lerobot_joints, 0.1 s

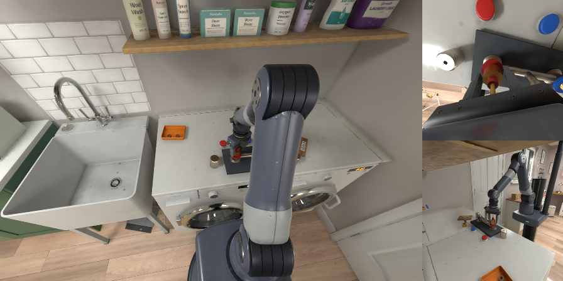R joints 9 37 95 0 48 -37, 481 -69 93, 0 0 -100, 46 -89 0, 49. Torso joints 548. Camera 19 140 722, 66 -11 -75, -17 -99 0
{"j1.pos": 9.3, "j2.pos": 36.9, "j3.pos": 94.7, "j4.pos": -0.1, "j5.pos": 48.3, "j6.pos": -36.7, "grip.pos": 45, "t1.pos": 548.4}

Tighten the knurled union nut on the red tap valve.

{"j1.pos": 9.3, "j2.pos": 36.9, "j3.pos": 94.7, "j4.pos": -0.1, "j5.pos": 48.3, "j6.pos": -63.6, "grip.pos": 45, "t1.pos": 548.4}
